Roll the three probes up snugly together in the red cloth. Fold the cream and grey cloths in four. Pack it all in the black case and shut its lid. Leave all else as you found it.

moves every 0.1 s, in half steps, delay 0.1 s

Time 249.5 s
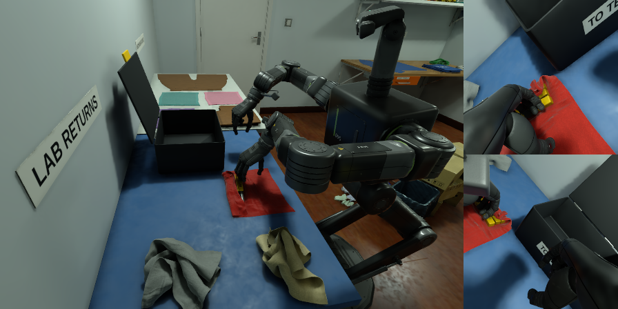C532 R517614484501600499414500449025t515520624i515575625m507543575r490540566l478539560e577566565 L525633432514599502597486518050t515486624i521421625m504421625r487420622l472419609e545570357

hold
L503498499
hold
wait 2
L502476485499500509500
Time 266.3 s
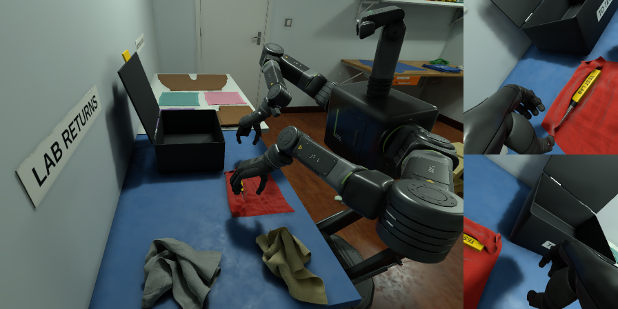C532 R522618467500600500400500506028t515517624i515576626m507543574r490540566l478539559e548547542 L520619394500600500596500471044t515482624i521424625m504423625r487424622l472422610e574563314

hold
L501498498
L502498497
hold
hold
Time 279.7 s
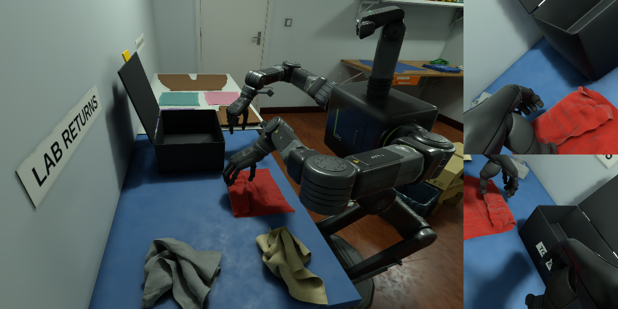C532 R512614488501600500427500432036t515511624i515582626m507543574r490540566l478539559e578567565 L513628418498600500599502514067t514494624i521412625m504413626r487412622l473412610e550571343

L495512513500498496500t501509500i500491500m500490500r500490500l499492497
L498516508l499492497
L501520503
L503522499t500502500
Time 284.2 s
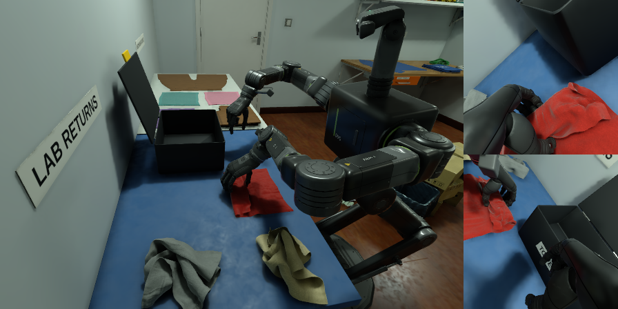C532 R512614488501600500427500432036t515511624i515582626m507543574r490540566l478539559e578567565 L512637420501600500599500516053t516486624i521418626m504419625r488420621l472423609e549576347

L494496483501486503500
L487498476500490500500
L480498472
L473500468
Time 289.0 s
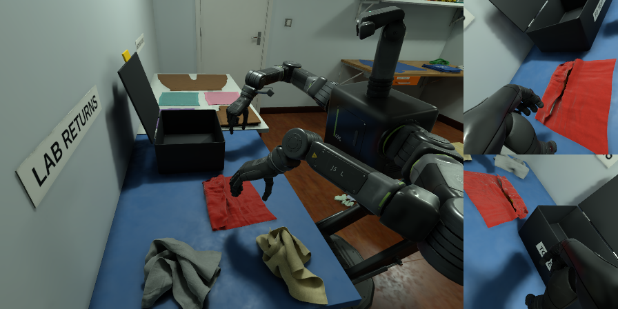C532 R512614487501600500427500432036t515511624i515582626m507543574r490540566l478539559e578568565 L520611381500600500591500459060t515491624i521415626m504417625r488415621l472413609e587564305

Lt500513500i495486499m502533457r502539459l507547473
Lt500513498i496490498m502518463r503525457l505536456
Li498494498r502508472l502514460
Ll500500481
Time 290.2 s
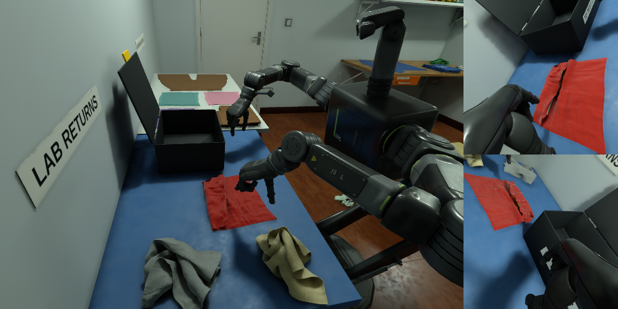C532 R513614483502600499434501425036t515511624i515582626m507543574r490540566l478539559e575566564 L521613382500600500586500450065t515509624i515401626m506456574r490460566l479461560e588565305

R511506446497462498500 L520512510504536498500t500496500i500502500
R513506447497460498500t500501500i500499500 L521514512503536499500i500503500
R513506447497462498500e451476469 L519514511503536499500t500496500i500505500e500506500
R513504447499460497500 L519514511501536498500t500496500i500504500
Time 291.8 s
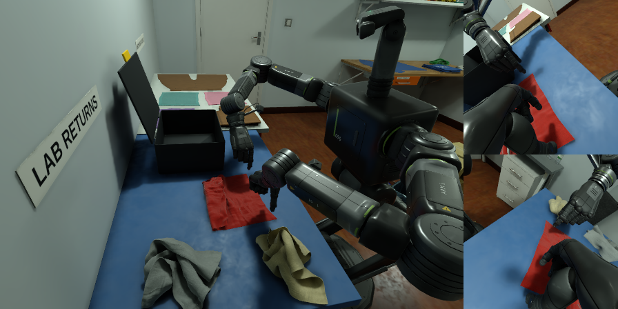C532 R520625439509599505532502405034t515513624i515581626m507543574r490540566l478539559e534559528 L535626391509600501521499402040t515491625i515417626m506456574r490460566l479461560e583574307

R506524471 L510520506499512497500t500497500
R505526491 L505526503t500499500i500502500
R502526501 L503528502t500494499i500509499m500500499r500500499l500500499e499506502
R502522504500500500500 L502524501t500498500i499500500m500501500r499500500l500501500
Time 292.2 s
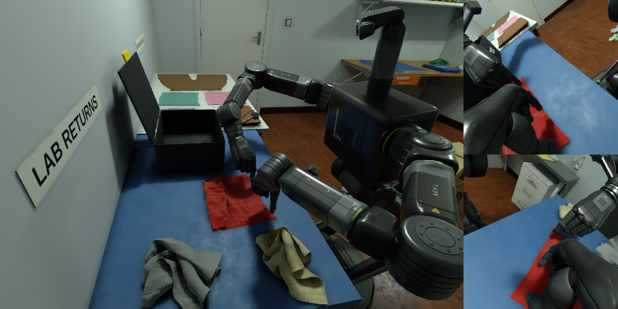C532 R521630432509599507545502411034t515513624i515581626m507543574r490540566l478539559e529563519 L536630392511599500511498401036t515488625i516420626m506456574r490460566l479461560e580577309

R502512501 Lr500500501
R502504501 Lm500500501
hold
hold
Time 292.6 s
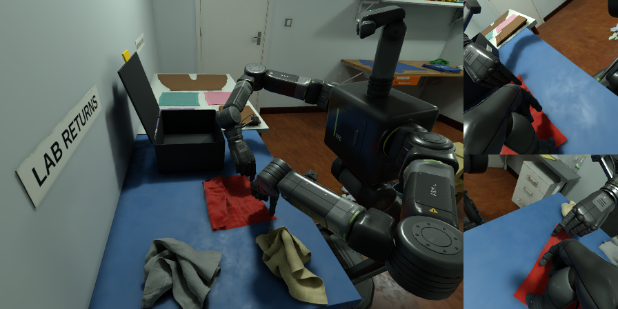C532 R521633432509599507545502411034t515513624i515581626m507543574r490540566l478539559e529565519 L536633392511599499512498401033t515486625i515420626m506457574r490460566l478461560e580577309

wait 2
L501498503
R501498503
L501498503
L501498503
hold
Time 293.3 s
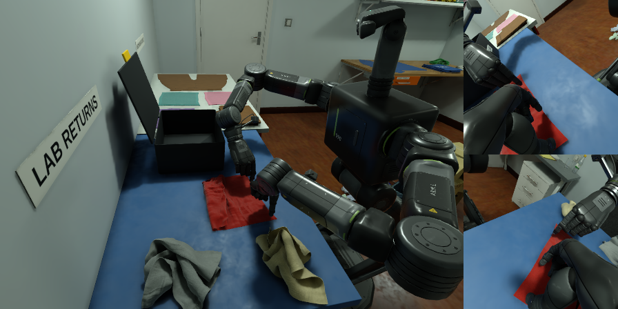C532 R521633433509599507545502411034t515513624i515581626m507543574r490540566l478539559e529565519 L536633392511599499512498401034t515486625i515420626m506456575r490460566l478461560e580577309

hold
R501502498 L502502501500498500500
R502508497499500502500 L499508502500496500500
R502512497 L499512502500494500500
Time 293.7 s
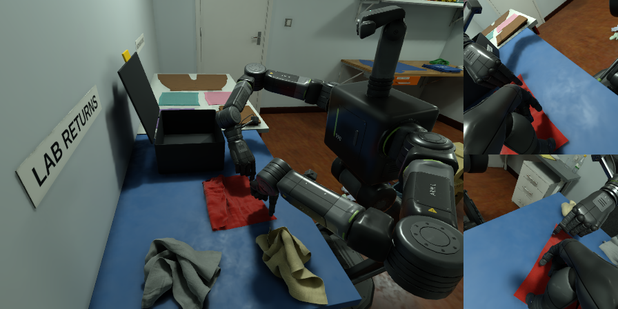C532 R521633433509599507545502411034t515513624i515581626m507543574r490540566l478539559e529565519 L536633392511599500512498401034t515486625i515420626m506456575r490460566l478461560e580577309

R502512497 L497512501
R502512497 L499512502502496501500
R502510497497500501500 L499512502502496501500
R504506498 L500506500500496500500
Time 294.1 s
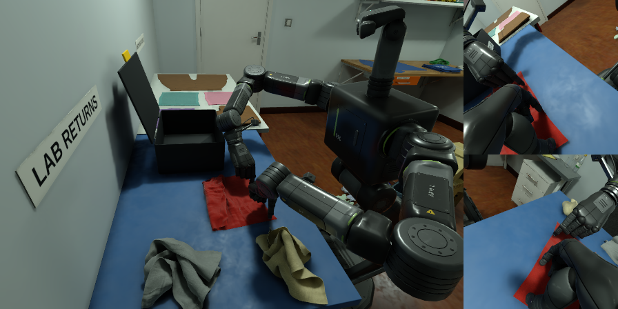C532 R521636432509599507545502411034t515513624i515581626m507543574r490540566l478539559e528566518 L535637393510599501516499401034t515486625i515420626m506456575r490460566l478461560e580579309

hold
R502498501500500500500
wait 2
R502500501 L502500501
R502502501 L502504501
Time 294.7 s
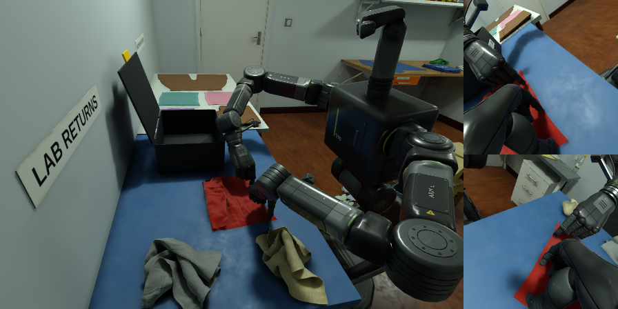C532 R521637431509599506545501411034t515513624i515581626m507543574r490540566l478539559e528567518 L535637393511599500517499401034t515486625i515420626m506456575r490460566l478461560e580579309

R502504501 L503506502
R502506501 L502506501
R502506501 L502506501
R502506501 Li501500500
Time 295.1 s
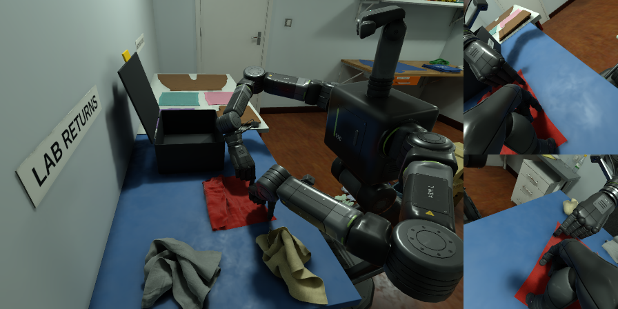C532 R521638431509599506545501411034t515513624i515580626m507543574r490540566l478539559e528568518 L535638393511599501517499401033t515486625i514420626m506456575r490460566l478461560e580580309

R502508501 L503506499
R502506501
hold
Ri500501500
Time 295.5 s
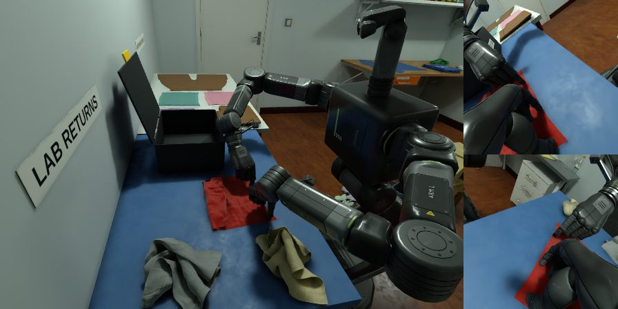C532 R521638431509600505545500411033t515513624i515579625m507543574r490540566l478539559e528568518 L535638393510599501517499401033t516487625i515420625m506456575r490460566l478461560e580580309

Lt499500500i500499500
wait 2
Rt500504500i500497500 L503504502t500496500i501504500m500500499r500500499
R502504501t500510499i500490499m500500498r500500498l501501498 Lt500490499i501510499m500500497r500500498l501499498
R503504499t501517498i502483498m500500497r500500497 L502504504t501484498i502516498r500500497
Rt501517497i502481497m500500497l501501497 Lt501482497i502518497m500500497r500500497l501499497
R503504502t501512498i502484497m500500497r500500497 L503504502i501516497m500500497r500500497
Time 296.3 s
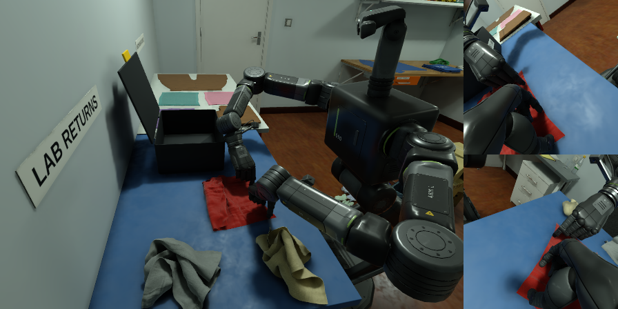C532 R521638431509600505545500411022t516522624i515575625m507543572r490540564l479540558e528568518 L535638393510599501517499401022t516478624i515425625m506456572r490460564l479461558e580580310

R503504502t499504500i500491499m500500497r500500497l500500498 L503504502t500495499i500508499m500500497r500500497l500500498
R504502500t499500501i499498500r500500498 L502502504t500501500i500502500
R503502499t499494501i499505501m500500502r500500501l501500501 Lt499507502i499495502m500500502r500500501l500500501
R503504499t499490502i499510502m499501504r500501503l500500503 L501502505t499511502i499490502m500499503l500500503
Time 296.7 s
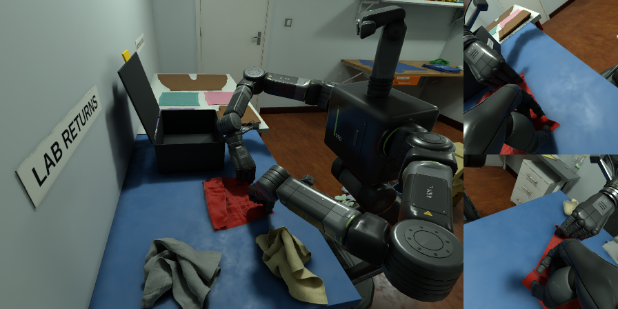C532 R521639431509599505545501411005t516533622i516561623m507543569r490540561l479540555e528568518 L535639393510599501517499401004t516467622i516438623m506456569r491460561l479460556e580580310

R503504499t499488502i499511502r500500504 Lt499511502i499489502m500499504r500500502
R504504498t499491502i499509502m500500502r500500502 Li499491502m500500502r500500502
Rt499493501i499508502m500500502r500500502l500500501 L501504503t499506502i499493502m500500502r500500502l500500502
R503506499t499496501i499505502 L500506504t500502501i499497501
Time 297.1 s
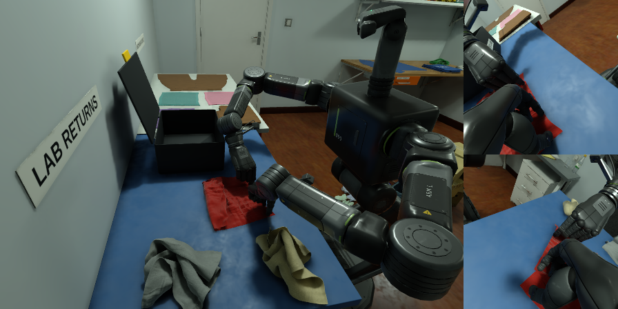C532 R522638430508600505545501411017t515524624i516568624m506544572r490540565l478540558e528568517 L535638394510599501517499401018t515476624i516432624m507456573r491460563l479460558e579580310

R503506499m500500502 L501506505t500495500i500501500m500500501r499500502
Rt500504500i499500500m500500501l501499501 L502506504t500487498i500508499m500501498r499499499l500500498
R504506498t501513498i501493498m500500499r500500498l501499499 L502504504t501481496i502514497m500500497r500500497
Rt501520496i501487497m500500497r500500497l500500497 L501504503t501482495i502515496m500500497l501500497
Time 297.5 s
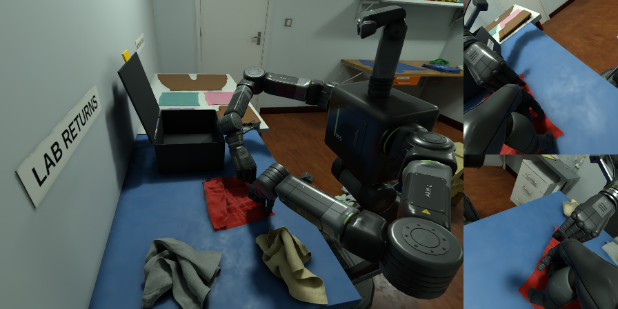C532 R522638429508600505545501411020t515520625i515568625m506544574r490540566l479540559e528568517 L535638395510599500517499401015t515474624i516432625m507456573r490460565l479460559e579580311

R505504499t501519495i502485496m500500497l501500497 L501502503t501489497m500500497r500500497l501499497
Rt500513496i501489497m500500497r500500497l501501497 Lt500499500i499500500m500500497r500500497
Rt500503500i500497500m500500497r500500497 L502498504t499503502i499497502m500500497r500500497l500500498
Rt500498501i500502501m500500497l500500498 Lt499504502i499496502m500500497r500500497l500500498
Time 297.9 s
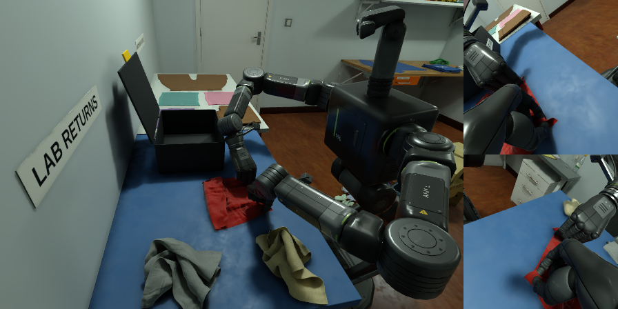C532 R522639429508599506545501411000t516540621i517555622m506544571r490540563l479539556e528568516 L535639395511599500517499401000t516460621i517444622m507456569r490460561l479460555e578580311

Rt500497502i500503502m500500497r500500497l500500498 Lt499504502i499496502m500500497r500499498l500500498
Ri499503502m500500497 Lm500500499r500498500
Rt500496502i499504502r500501499l500501499 Lt500503501i499497501m500500501r500499501l500500501
Rt499498501i499503501m500500501l500500501 Lm500500503r500500503l500500502
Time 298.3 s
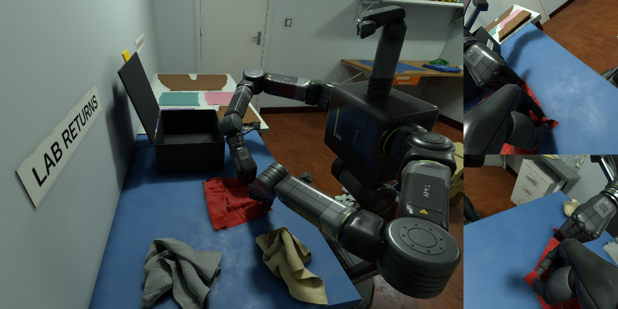C532 R522639429508599506545501411000t516538622i517556623m506544567r490540559l479540553e528568516 L535639396511599501517499401000t515463623i516442624m507456566r490459559l479460553e578580311

Rm500500502r500501502l500500502 Lt500503501i500497501m500500504l500501503
Rt499498501i499503501m500500502r500500502 Lm499500502l500500502
R501502498t499497501i499504501m500500502r500500502l500500502 Lt499504501i499496501m499500502r500500502
Rt499494501i499506501m500501503r500500502 Lt500506501i499495501m500501503l500500502
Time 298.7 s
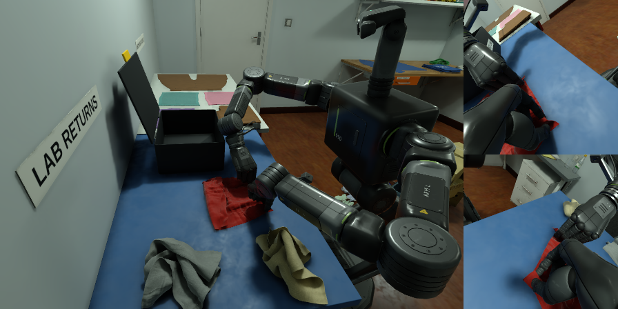C532 R522638429508599506545501411000t516537623i516557624m506544568r490541561l478540555e528568516 L535639396510599501517499401000t516464623i516441624m507456569r490459561l478460556e578580311

Rt499493501i499507501m500501504r500501503l500500502 Lt500507501i499495501m500501504r500501504
R502502501t499493501i499507501r500500502 Li499495501m500500502
Rt499494501m500500502r500500502l500500502 L502502501t499506501i499495501m500499502l500500501
R502502501t500498500i500502501m500499503r500499502l501499503 Lt499501501i499498501l501501502
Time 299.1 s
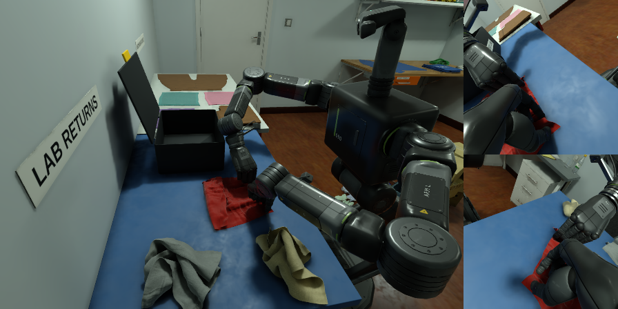C532 R522638429508599506545501411006t515532624i516561624m507545572r490541564l478540557e527568516 L535638396510599501517499401006t516468624i516438624m506457573r491460565l478460558e578580311

Rt500506499i500497500m500499501l501499502 L502502501t500495499i500502499l501501501
R502500501t501513497i501491498m500499498r500500498l501500499 Lt501488497i502509498m500500497r500500498l501500498
Rt501517495i502486495l501500497 L502502501t501483494i502515495r500500497
R502500501t501514496i502488496m500500497r500500497 Lt501487496i502512496m500500497l501500497
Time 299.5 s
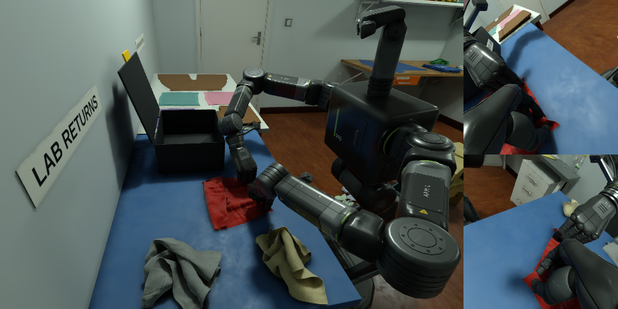C532 R522638429509599506545501411000t516539622i516557624m507543572r490541564l479539558e527568516 L535639396511599500517499401000t516462622i517443623m507456572r491460565l479461558e578580311

R503500499m500500497r500500497l500500498 Lm500500497r500500497l500500498
R503500499m500500497l500500498 L501498503m500500497r500500497l500500498
R503502499t501510496i502490496m500500497r500500497l500500498 L502500501t500491497i501509497m500500497l500500498
Rm500500497l500501498 L502502501m500500497r500500497l500499498
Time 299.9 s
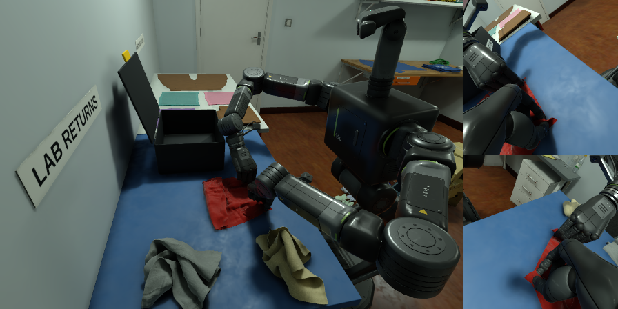C532 R522639429508599506545501411000t515542622i516556624m507544569r491541561l479539555e527568516 L535639396511599500517499401000t516459622i517445623m507456568r491460561l479461555e578580311

Rt501508497i501491497m500500497r499500497l500501498 L502504501t501490497m500500497l500499498
Ri501492497m500500497l500501498 Li502510497m500500497r499499497l500499498
Rm500500497r500501498l500501498 Lm500500497l500499498
Rt501509497i502491497m500501498 Lt501489496i502510496m500499498
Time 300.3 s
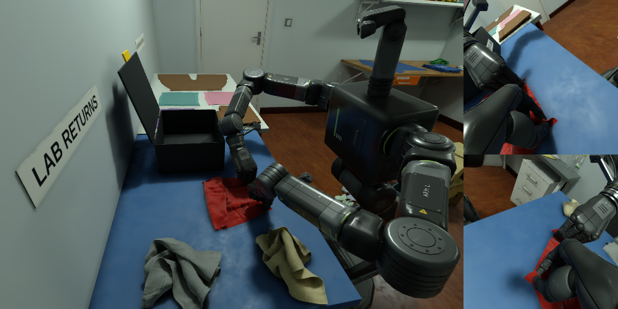C532 R522639428508599506545501411000t516541622i516556624m507544565r490541558l478541553e527568516 L535639396510599501517499401000t516460622i517445624m507456565r490460558l479459552e578580311

Rt501510496i502490496r500501499l500501499 L502502501i502511496r500499499l500499499
Rt501511496i502489496m500501499r499501499 Lt500488496i501511496m500499499r500498499
R503504499
R503502499r500501499
L502502501t501487495r500499499
Li502512495
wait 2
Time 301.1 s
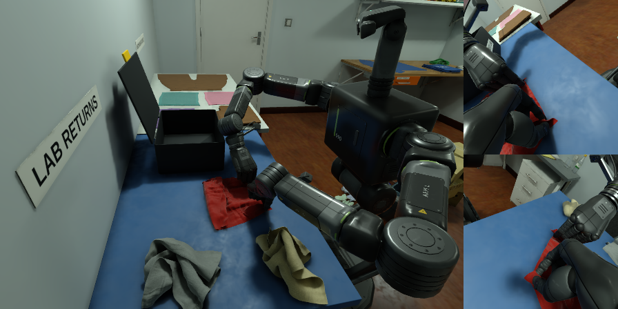C532 R522639428508599505545501411000t516541622i517555624m507545563r490543556l478542551e527568516 L535639396511599501517499401000t516460623i516445624m507455562r490457556l478458551e578580311

R503494499 L502494501
R504488500 L502486501
R504480500 L500480500
R504476500 L500476500
R504476500 L500476500
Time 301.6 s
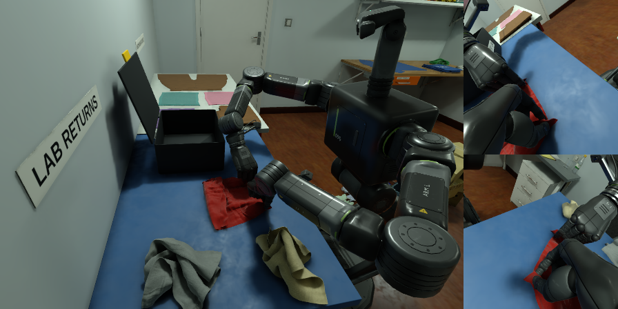C532 R523636428509599506545501411000t516541622i517556624m507545563r490543556l478542551e527567516 L534636396511599500517499401000t516460623i516445624m507455562r490457556l478458551e578580311

R504478500 L500478500
L500486500
hold
R502498501 L502498501
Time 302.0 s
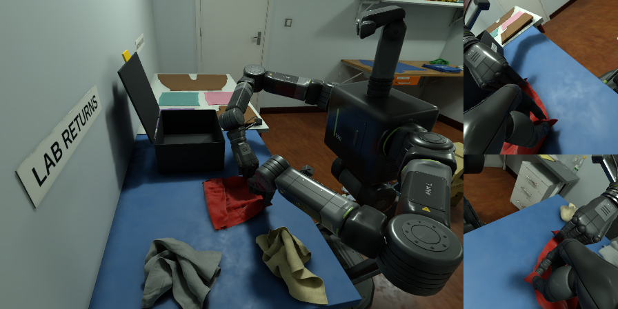C532 R523633428508599506545501411000t516541622i517556624m507545563r490543556l478542551e528566517 L534633396511599500517499401000t516460623i516445624m507455562r490457556l478458551e578578311

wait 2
R504490500500502500500 L500492500
R507484500500504500500 L498484499500498500500
R509478501500506500500 L498478496
R509476501500508500500 L498476496
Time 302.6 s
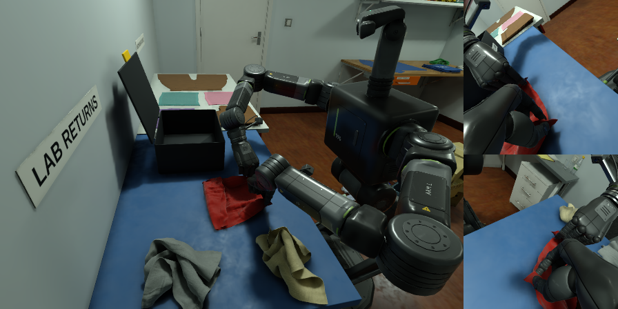C532 R524632428509599506544501410000t516541622i517556624m507545563r490543556l478542551e528565517 L534632396511599501517499401000t516460623i516445624m507455562r490457556l478458551e578578311

R495468497500508500500 L487468495502498501500
R478458494500508500500e500478493 L472458493502496501500
R466452491501510498500e499474490 L464452490
R463450492500510500500 L461450491
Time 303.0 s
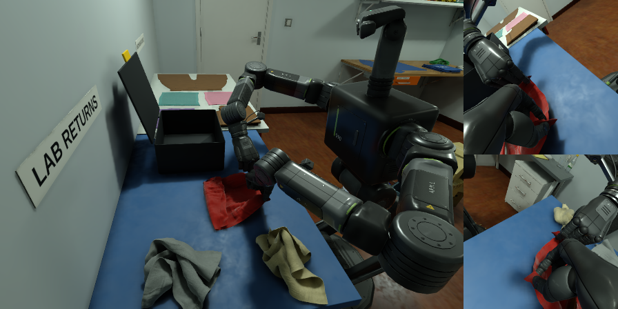C532 R523626427509599505539501408000t516541622i517556624m507545563r490543556l478542551e529562518 L531626395510599501519500402000t516460623i516445624m507455562r490457556l478458551e578576311

R459456490500510500500 L455456490498498499500e480478514
R452462490500508500500 L449462488e478480517
R449468488500508500500 L445466486499496502500e477484519
R447470487500508500500 L445470486e477490519
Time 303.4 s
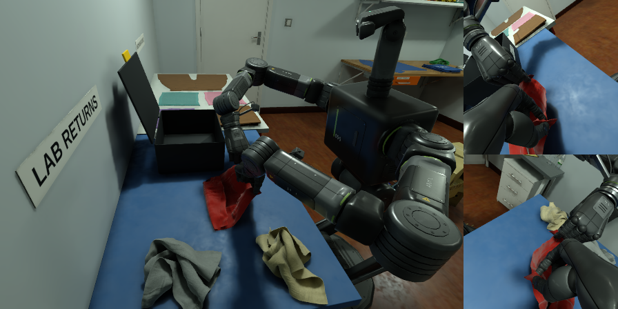C532 R514618425510599505533501406000t516541622i517556624m507545563r490543556l478542551e528558515 L522618392511599501520499402000t516460623i516445624m507455562r490457556l478458551e574572313

R444478488500510500500 L442478484
R443484487500510500500 L439486485500498500500
R442492489499510502500 L438490487500496500500
R443494487499508502500 L438494487
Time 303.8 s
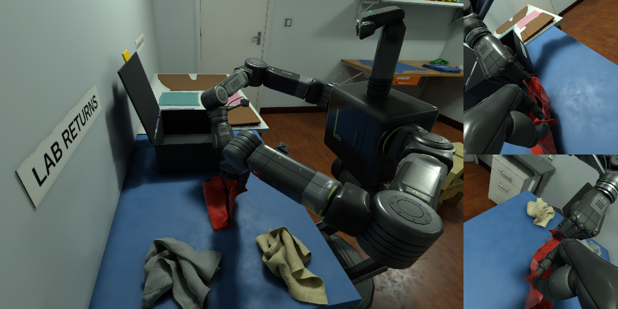C532 R504613423510599504528501404000t516541622i517556624m507545563r490543556l478542551e527558510 L512614390510600501521499402000t516460623i516445624m507455562r490457556l478458551e569571318

R444504488501508503500e490506462 L443504487
R446514489502508501500e489512456 L445514486500498500500
R446522489500508500500e489518456 L445522486
R448524490500508500500 L447524487499498502500
